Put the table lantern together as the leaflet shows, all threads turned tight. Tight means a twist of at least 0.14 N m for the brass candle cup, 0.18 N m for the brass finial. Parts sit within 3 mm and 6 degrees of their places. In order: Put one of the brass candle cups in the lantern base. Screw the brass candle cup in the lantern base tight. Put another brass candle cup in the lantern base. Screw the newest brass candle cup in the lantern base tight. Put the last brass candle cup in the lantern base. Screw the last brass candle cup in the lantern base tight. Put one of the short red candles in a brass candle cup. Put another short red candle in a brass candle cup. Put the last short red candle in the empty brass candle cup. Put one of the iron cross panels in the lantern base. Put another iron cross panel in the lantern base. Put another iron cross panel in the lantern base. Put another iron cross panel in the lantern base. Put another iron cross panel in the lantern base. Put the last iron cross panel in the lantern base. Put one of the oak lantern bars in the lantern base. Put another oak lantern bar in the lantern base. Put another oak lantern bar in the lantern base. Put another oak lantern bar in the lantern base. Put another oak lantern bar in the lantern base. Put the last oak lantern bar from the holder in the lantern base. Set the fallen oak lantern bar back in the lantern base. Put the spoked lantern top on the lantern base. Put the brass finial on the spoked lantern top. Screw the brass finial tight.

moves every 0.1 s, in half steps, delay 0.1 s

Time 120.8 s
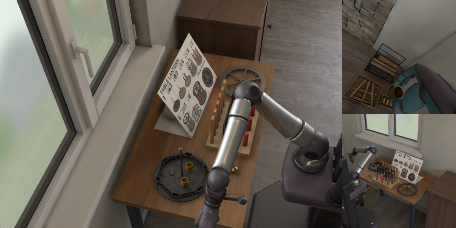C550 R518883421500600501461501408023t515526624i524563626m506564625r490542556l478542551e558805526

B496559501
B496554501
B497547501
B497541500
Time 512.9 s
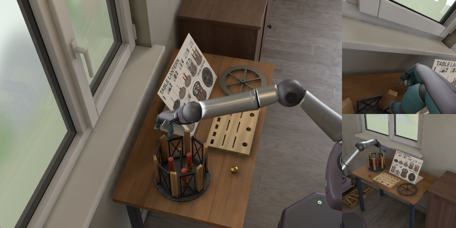C550 R476851522480598489440497580028t515517624i515576625m506543574r490540566l479539560e592784509

R559516520512568464500
R550530515509556469500
R535530509505534481500
R519520505502516490500
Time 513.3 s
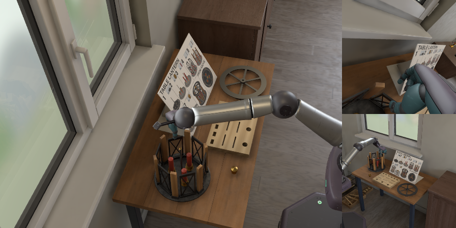C550 R485854525497600499471500596028t515517624i515576625m506543574r490540566l479539560e586788500

hold
hold
hold
hold
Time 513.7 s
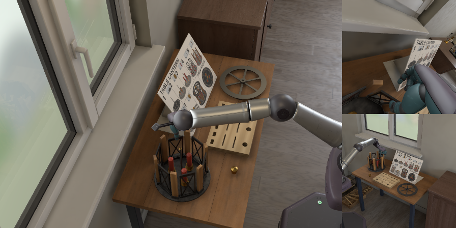C550 R487856526500600500475500597028t515517624i515576625m506543574r490540566l479539560e584791499

R502512501t500505500i500495500
R500526500
R500532500t500505500i500495500
R502526501t500504500i500495500
R504516501t500504500i500495500
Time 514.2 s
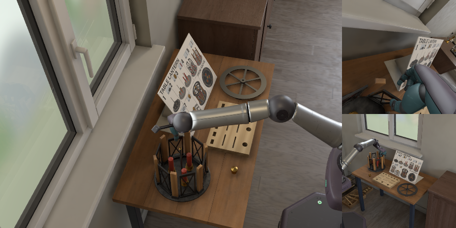C550 R486860526500600500475500597021t515521624i515572625m506543574r490540566l479539560e584792499

Rt500504500i500495500
Rt500504500i500495500
Rt500504500i500495500
Rt500504500i500495500
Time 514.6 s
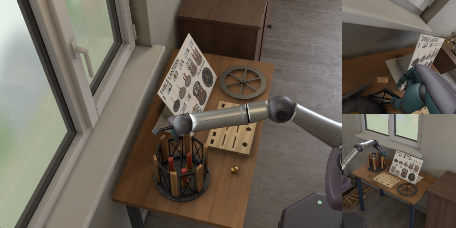C550 R486862526500600500475500597014t515526624i515566626m506543574r490540566l479539560e583793499

Rt500505500i501494500
Rt500504500i501494500
Rt500504500i501494500
Rt499505500i500494500
